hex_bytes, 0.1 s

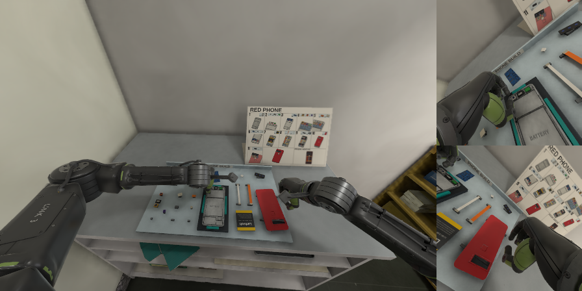R 242 487 300, -1 100 1, -7 -1 100, 5, tips 17 33 106, 18 61 108, 6 44 75, -10 40 66, -21 39 60. L -37 521 386, 0 100 0, -5 0 -100, 4, tips 17 -33 106, 18 -61 108, 6 -43 74, -10 -41 65, -22 -39 59. Base. Camera 558, 0 61 79, 100 0 0

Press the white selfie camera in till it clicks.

800800800800800800F2D800800800800800800800800800800800800800800800800800800800800800FFB7FF7C080080F83D802800800800800800800800800800800800800
